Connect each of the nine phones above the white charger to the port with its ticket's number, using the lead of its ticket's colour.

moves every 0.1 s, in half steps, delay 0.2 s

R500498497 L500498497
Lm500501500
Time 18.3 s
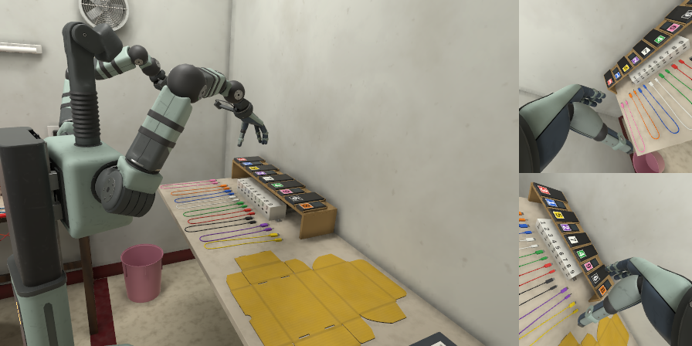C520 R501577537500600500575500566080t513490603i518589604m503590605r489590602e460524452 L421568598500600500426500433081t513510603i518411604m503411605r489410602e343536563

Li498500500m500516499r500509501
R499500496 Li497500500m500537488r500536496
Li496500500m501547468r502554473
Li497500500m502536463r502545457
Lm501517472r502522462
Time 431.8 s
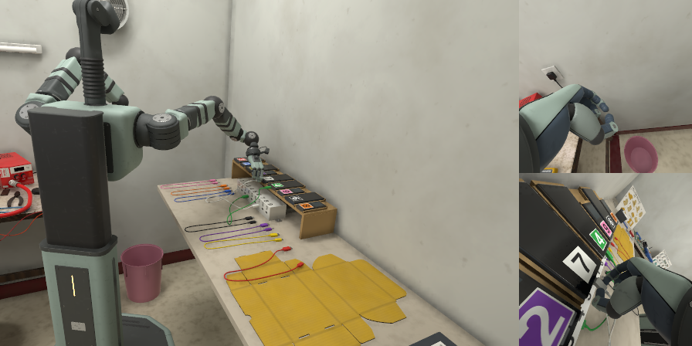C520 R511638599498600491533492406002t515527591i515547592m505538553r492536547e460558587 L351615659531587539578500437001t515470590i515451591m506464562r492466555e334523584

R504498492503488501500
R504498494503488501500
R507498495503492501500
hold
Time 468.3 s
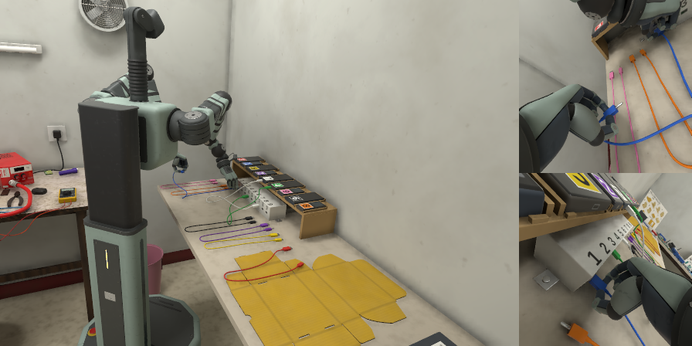C520 R484660623515599506550498413005t514525591i515549592m506538553r492536547e466556613 L420647635513599490438500421003t515473590i515452592m506463553r492464547e378534633

hold
hold
hold
hold
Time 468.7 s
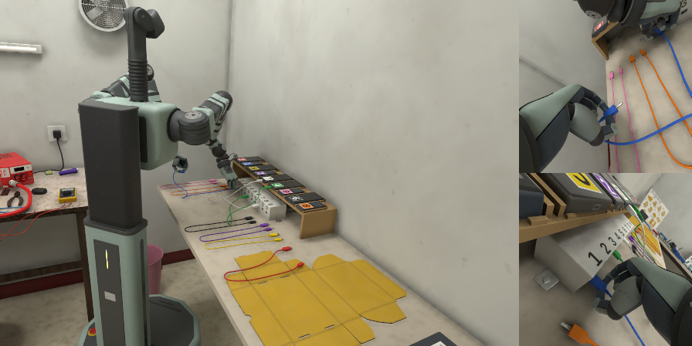C520 R484660623514599507550499413005t514525591i515549592m506538553r492536547e467555613 L420647635513599490438500421003t515473590i515452592m506463553r492464547e378534633

hold
R504498502 Lt501496499i501505497
R506498506
R509498506
R510498505
R507498503
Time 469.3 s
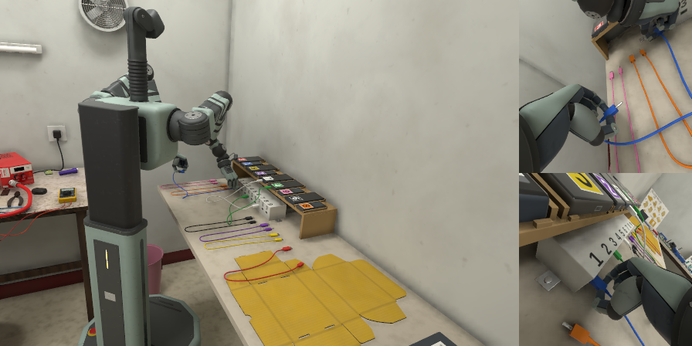C520 R484660624514599507550499413005t514525591i515549592m506538553r492536547e467555613 L420647635513599490438500421003t515473591i515452592m506463553r492464547e378534633

R502498499
R498498497
R497500495t502514494i503487493
R497498495t500505498i501495498
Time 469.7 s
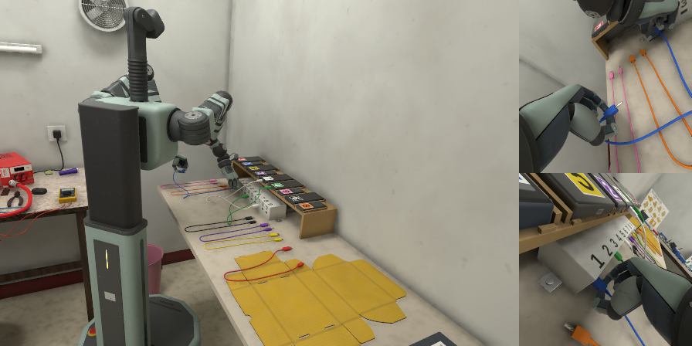C520 R485660624514599507550499413005t514525591i515549592m506538553r492536547e467555613 L420647635513599490438500421003t515473591i515452592m506463553r492464547e378534634

Rt499500500i500501500
Rt499499500
Rt499499500i500501500
R498500497t500498500i500501500
Rt499496499i499503499
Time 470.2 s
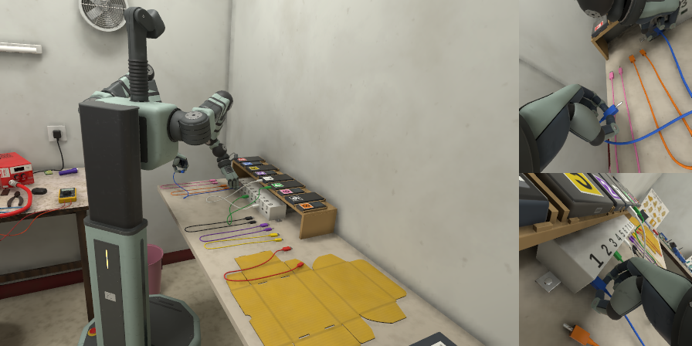C520 R484660624514599507550499413007t514524591i515551593m506538553r492536547e467555613 L420647635513599490438500421003t515473591i515452592m506463553r492464547e378534633

Rt499494500i499507499m500499503r500499502
Rt499497499i499505499m500499506r500498505
Rt501501500m500499506r500498506
Rt501503500m500500505r500499505
Rt501503500m500500504r500500504
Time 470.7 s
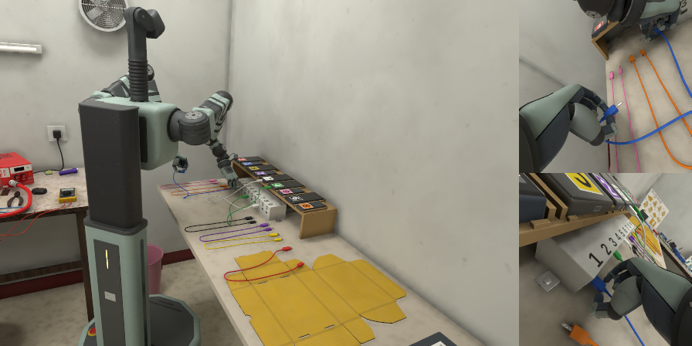C520 R484660624514599507550499413015t513519591i514556592m506537555r492535549e467555613 L420647635513599490438500421003t515473591i515452592m506463553r492464547e378534633

R499498498502500499500
R493500497508502490500
R490500495513504480500
R487502494512504475500m500500501
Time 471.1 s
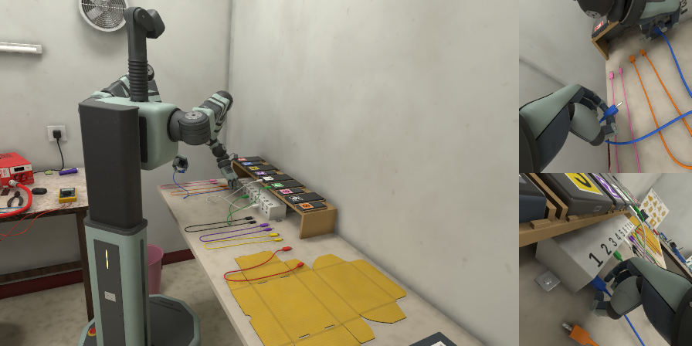C520 R484660624514599508550499413012t514522591i514556592m506536561r492534555e467555613 L420647635513599490438500421003t515473591i515452592m506463553r492464547e378534633

R485502495512504475500
R485502495514504474500
R487502494514504477500
R492502495509502485500
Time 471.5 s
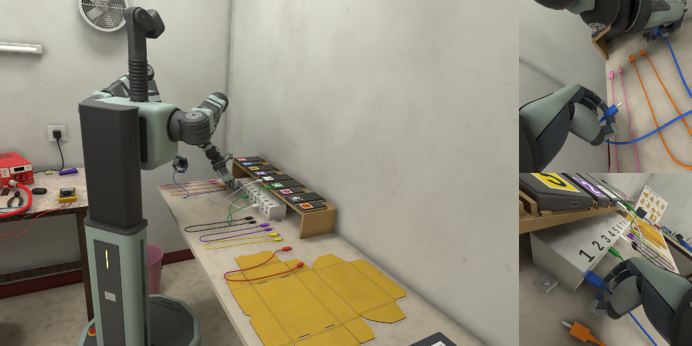C520 R482660623531594516547500412011t515522591i514556592m506536562r492534555e461558615 L420647635513599490438500421003t515473591i515452592m506463553r492464547e378534633

hold
hold
hold
hold
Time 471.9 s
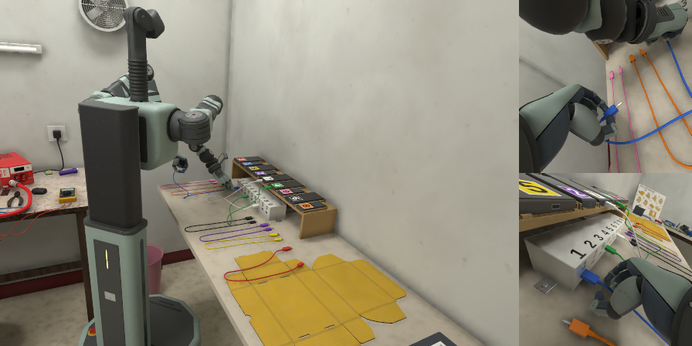C520 R481661623542588522545500411011t515522591i514556592m506536562r492534555e457561616 L420647635513599490438500421003t515473591i515452592m506463553r492464547e378534633

Lt501491496i502508495m500500501r500500501
Lt502486493i503513492
R495492496 Lt502484491i503515490
R486480493 Lm500500499
R472464487 Lr500500499
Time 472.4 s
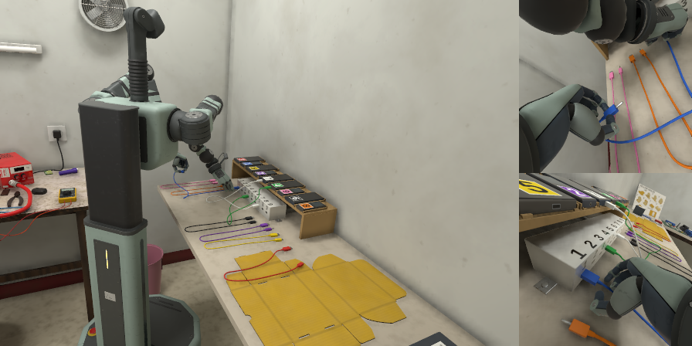C520 R481661623542588522545500411011t515522591i514556592m506536562r492534555e457561616 L420647635513599490438500421002t516472591i516452592m506463554r492464547e378534633

R461450480 Lt501483491
R456444476500496500500
R455444475500486500500
R464444478499478498500
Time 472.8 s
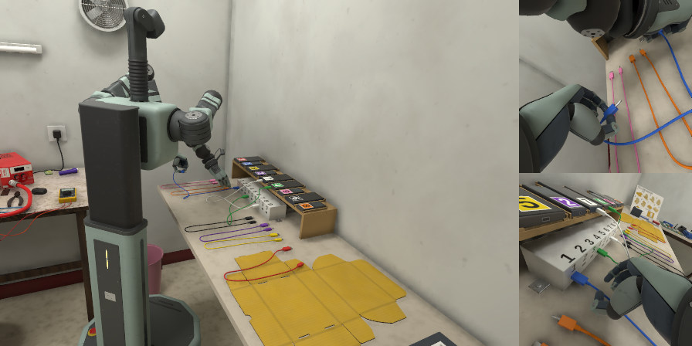C520 R475654621542588522545500411011t515522591i514556592m506536562r492534555e455554615 L420647635513599490438500421002t516472591i515452592m506463553r492464547e378534633

R480444487499470498500
R497448499500466500500t500498500i500502500
R519452511500466500500
R535460518500466500500
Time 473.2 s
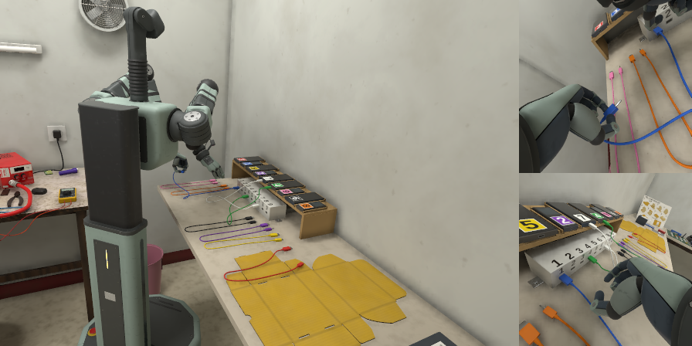C520 R468641617538588528559500419011t515522591i514556592m506536562r492534555e451543611 L420647635513599490438500421002t516472591i515452592m506463553r492464547e378534633

R543468522500466500500
R546474523502464499500 L498494504500494500500
R547476524502464499500 L494486513500486500500
R547476524500466500500 L488478522503478501500
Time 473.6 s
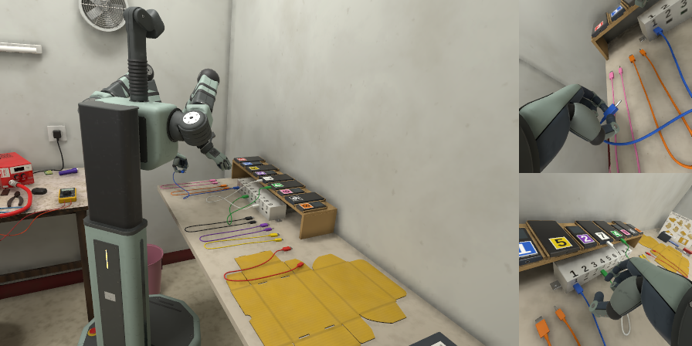C520 R474632621530588537578500438014t514521590i514558592m506536562r492534555e453533606 L420647635513599490438500421002t516472591i515452592m506463553r492464547e378534634

R547476524501466502500 L485474529503470501500
R547476524503466501500 L485472531500468500500
R547476524502464499500 L486470533500468500500
R547478524502464499500 L484470534500466500500
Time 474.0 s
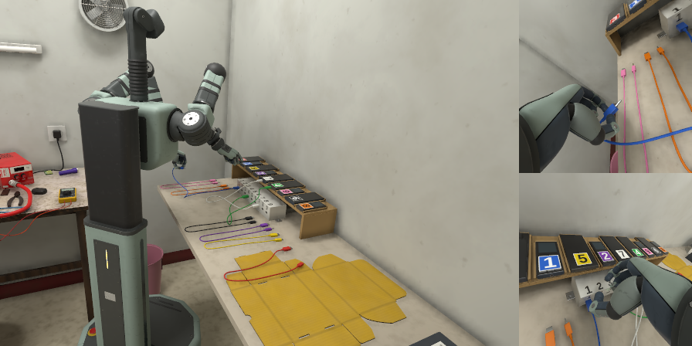C520 R484627627519588544592500461014t514521590i514558592m506536562r492534555e461527601 L418643640514599492452500412002t516472591i515452592m506463553r492464547e379530630

R547478524500466500500 L484470534500466500500
R545476525500466500500 L486470533501468502500
R546476527503464501500 L485470531501468502500
R546478527503464501500 L485472531500468500500
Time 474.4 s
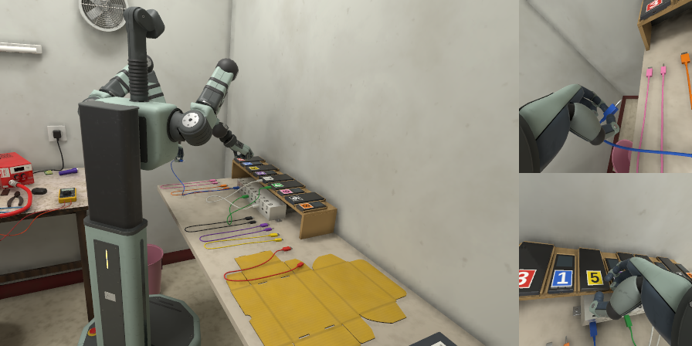C520 R495622633507587548599500487014t514521590i514558592m506536562r492534555e474522593 L414637648516599496475500403002t516472591i515452592m506463553r492464547e380524625

R545478525500464500500 L485474529500470500500t500484490i504516489
R542478525500466500500 L490480521502478499500
R536480522500470500500 L494490509
R524484515500478500500 L497498502501498502500
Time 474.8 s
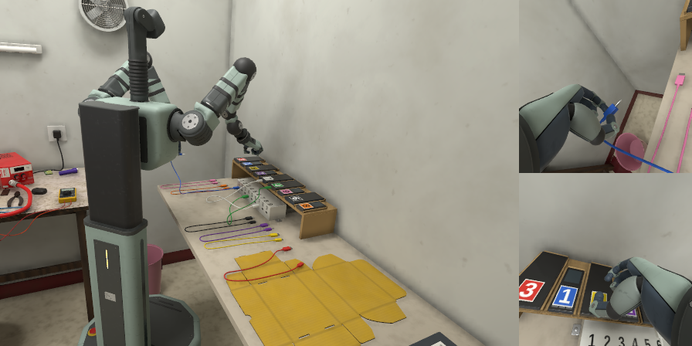C520 R505617640493587549599500513014t514521590i514558592m506536562r492534555e492520578 L412631655516599499499500400002t516472591i515452592m506463553r492464547e380520621

R509492506
hold
L496500498
hold
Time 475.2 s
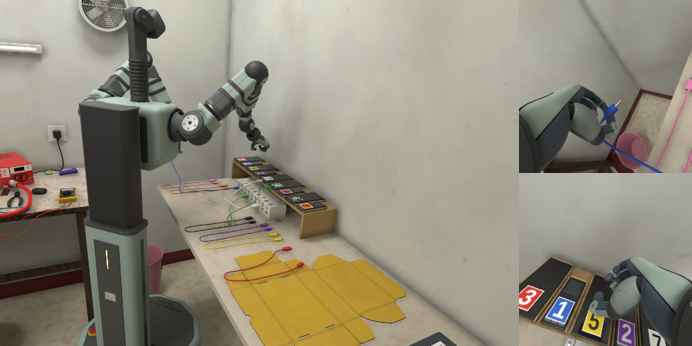C520 R511614643486587548596500529014t514521590i514558592m506536562r492534555e500522568 L411630656516599501504500400002t516472591i515452592m506463553r492464547e380520620

hold
hold
R496498498
hold
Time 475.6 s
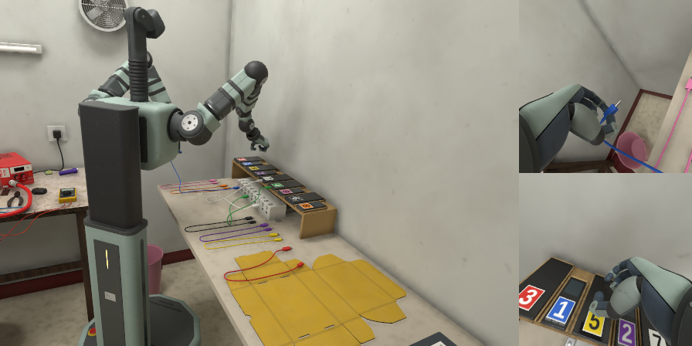C520 R511614643486587548596500529014t514521590i514558592m506536562r492534555e500522568 L411630656516599501504500400002t516472591i515452592m506463553r492464547e380520620

hold
hold
hold
B499499497
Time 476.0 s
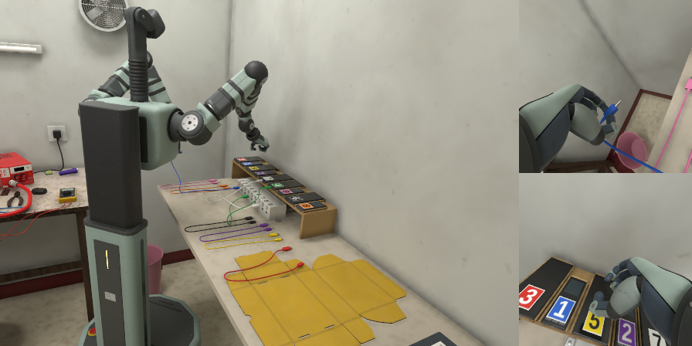C520 R511614643486587548596500529014t514521590i514558592m506536562r492534555e500522568 L411630656516599501503500400002t516472591i515452592m506463553r492464547e380520620

B496495487
B492489473
B488483460
L504496492500500500500 B484479448
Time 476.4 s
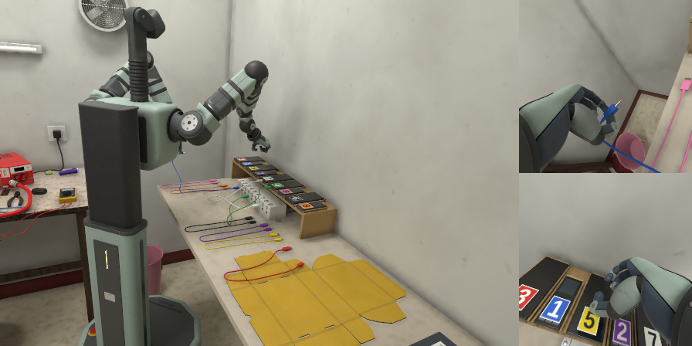C520 R514614639487587548597500526014t514521590i514558592m506536562r492534555e501522565 L415630655516599500501500400002t516472591i515452592m506463553r492464547e382520619

B481475439
B479472432
B477471429
B477471427
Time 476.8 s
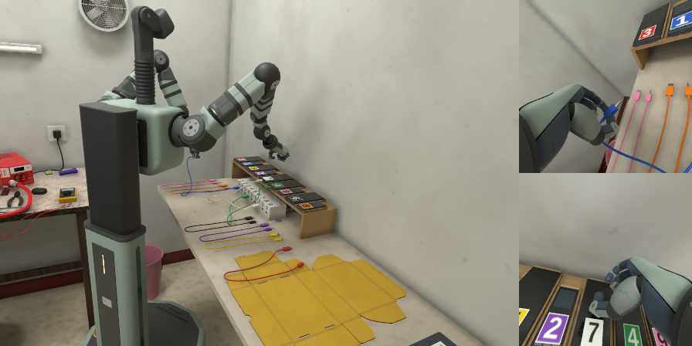C520 R536614607495587549600500509014t514521590i514558592m506536562r492534555e509521540 L440630639516599497484500401002t516472591i515452592m506463553r492464547e399520611

Lt499484490 B477472429
B479474433
B481477440
B485480450
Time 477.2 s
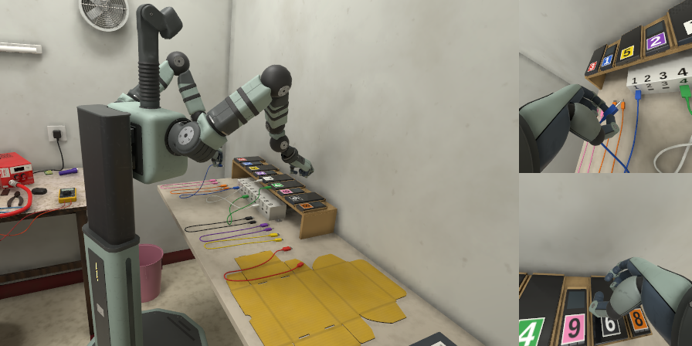C520 R555615560506587549599500487014t514521590i514558592m506536562r492534555e514522500 L469630613515599494463500407002t515472591i515452592m506463553r492464547e423520595

B488484462
B493489475
B497495488
hold
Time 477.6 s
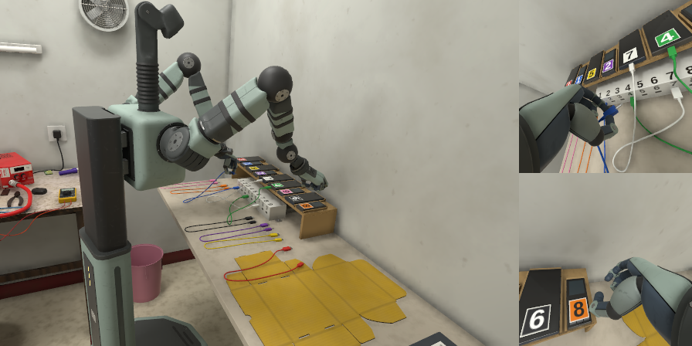C520 R561614529513587548596500474014t514521590i514558592m506536562r492534555e513522473 L483630593514599492450500413002t514472591i515452592m506463553r492464547e437520580

hold
hold
hold
hold
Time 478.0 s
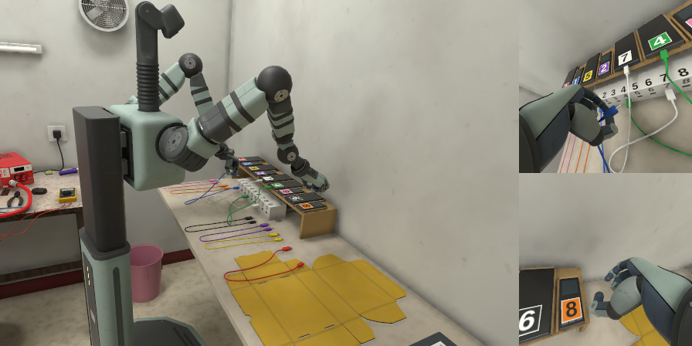C520 R561614528513587548596500473014t514521590i514558592m506536562r492534555e512522470 L484630592514599491449500414002t514472591i515452592m506463553r492464547e439520578

hold
hold
hold
hold
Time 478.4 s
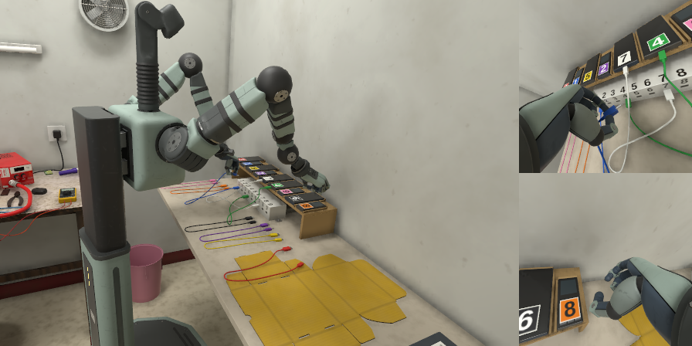C520 R562614526513587548596500472014t514521590i514558592m506536562r492534555e512522469 L485630591514599492449500414002t514472591i515452592m506463553r492464547e439520578

L492488512502490501500
L489476524502478501500
L484470535504472502500
L480470544504468502500
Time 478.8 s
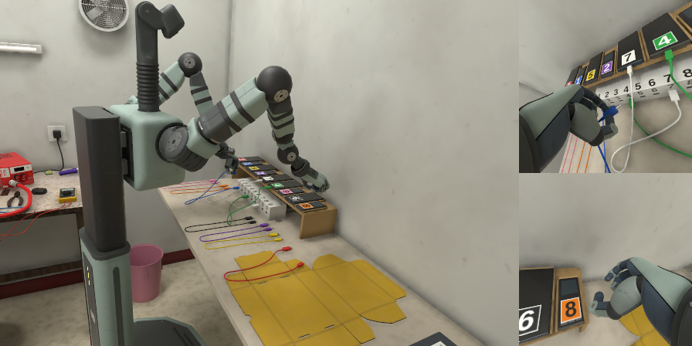C520 R562614527513587548596500473014t514521590i514558592m506536562r492534555e512522469 L484629593514599493452500412002t514472591i515452592m506463553r492464547e438519577

L480476550503464503500
L479482552503464503500
L479484552503464503500
L477488551505464504500
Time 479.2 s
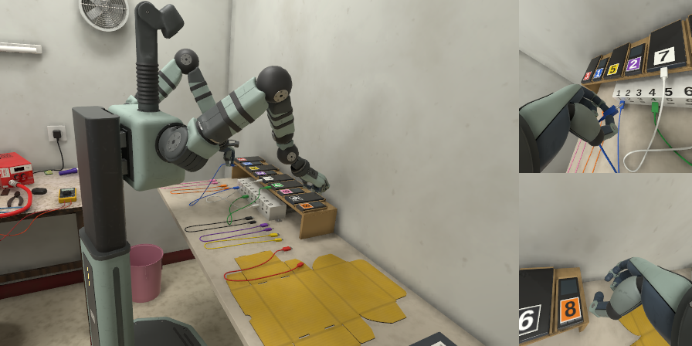C520 R561614527513587548596500473014t514521590i514558592m506536562r492534555e512522469 L480623603513599499478501403002t514472591i515452592m506463553r492464547e436516576

L477492551503466503500
L476492553503466503500
L476492553502464505500
L478494554502464505500
